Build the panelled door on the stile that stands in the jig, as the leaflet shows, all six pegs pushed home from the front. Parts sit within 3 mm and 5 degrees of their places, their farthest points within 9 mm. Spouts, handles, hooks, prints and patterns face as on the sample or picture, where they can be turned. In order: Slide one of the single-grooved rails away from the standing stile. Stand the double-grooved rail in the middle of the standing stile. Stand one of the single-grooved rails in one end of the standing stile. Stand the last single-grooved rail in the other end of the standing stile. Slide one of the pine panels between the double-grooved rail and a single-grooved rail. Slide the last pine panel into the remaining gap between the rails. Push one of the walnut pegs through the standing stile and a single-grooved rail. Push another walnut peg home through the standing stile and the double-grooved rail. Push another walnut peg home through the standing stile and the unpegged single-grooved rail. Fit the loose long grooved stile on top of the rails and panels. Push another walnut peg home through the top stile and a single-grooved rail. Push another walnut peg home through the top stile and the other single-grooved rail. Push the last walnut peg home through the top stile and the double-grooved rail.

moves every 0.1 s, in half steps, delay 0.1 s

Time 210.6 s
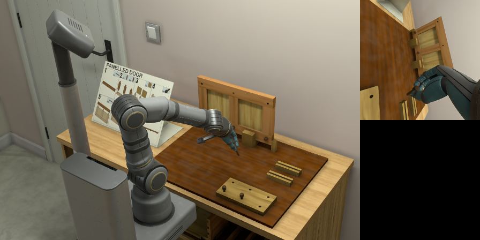C532 R532773630541591495516498599008t513530604i520551605m505549604e452696569

R447464616516496467500t501510497i499495499m500496499
R445468616520490467500t501511496i499494498m500495498
R447472614524484467500t501513496i499493498m500494498
R447476612525482469500
R451480604529480471500
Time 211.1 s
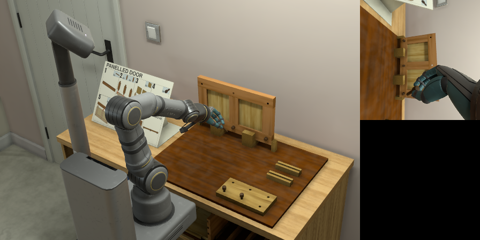C532 R521765655563577508509482598007t513531604i520551605m506549605e448696570

R456484598531478471500
R458486592533476473500
R460490588533476475500
R462492584533476477500
R462496580535476480500
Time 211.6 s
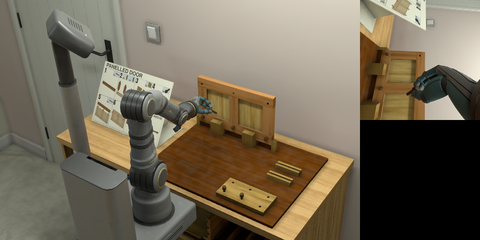C532 R512762676573559535488461591007t513531604i520551605m506549605e458695577

R465498576535476480500
R467498573537476482500
R471498571537476482500
R471498569537476484500
R475498569537476484500
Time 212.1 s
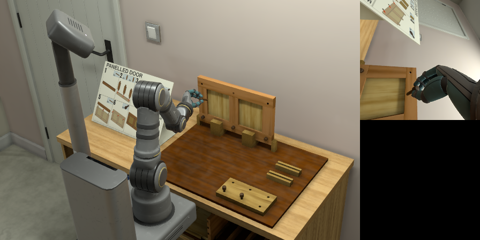C532 R504760694572536560467442574007t513531604i520551605m506549605e465697594

R477498567539478486500
R483498565539478486500
R489500564537480486500
R502500552531482487500
R508502540524486491500
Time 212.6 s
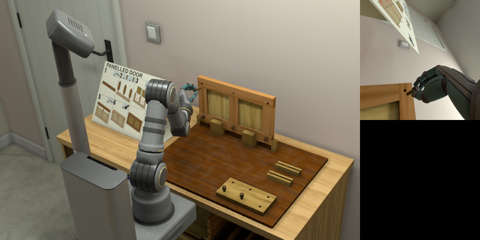C532 R499759709563509577450429550007t513531604i520551605m506549605e472706613

R511500523
R508500508508496498500
hold
R502500498
hold
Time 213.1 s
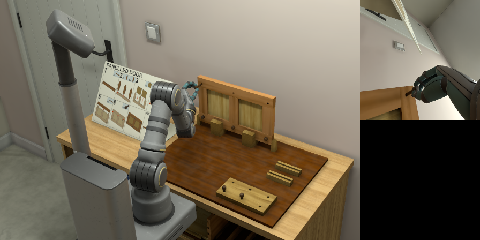C532 R500759713559500581445427540007t513531604i520551605m506549605e476712620

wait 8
R504502498504496496500t502516494i498491497m499492496
R508504496510490492500t502517493
R510504496513488489500
R510504498512488491500
R510502504508492492500t501514495i499492497m500493497
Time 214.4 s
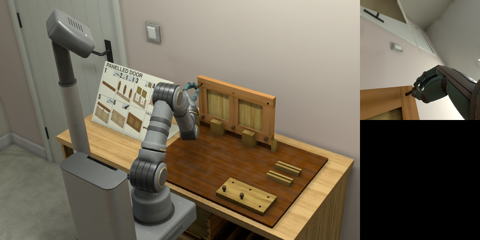C532 R501759712555494583440427534006t513531604i520551605m505549605e477715621

R512502509506496498500t501511496i499493497m500495497
R511500513511498513500i499493498
R509500512519500527500
R510500510526500535500m499494498
R508502510528500539500
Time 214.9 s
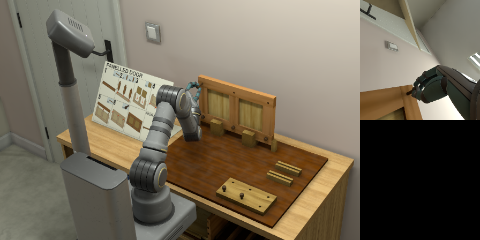C532 R503760715553489584445421525007t512531604i520550605m506549604e480719624

R508502508530500539500e523536517
R506502508530500539500t502512496
R506500506530500539500t502514495i498492497m500493497
R506500506528500539500t502516494
R506500506528500539500t502517493i498491496m500492496
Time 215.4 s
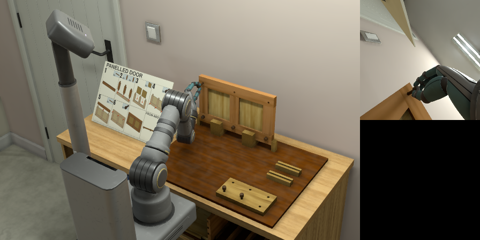C532 R503760716556487582470405505006t512531604i520550605m505549605e484726628

R506500504526500537500
R506500504519500527500t504517493i498492497
hold
R504500502504502504500
hold
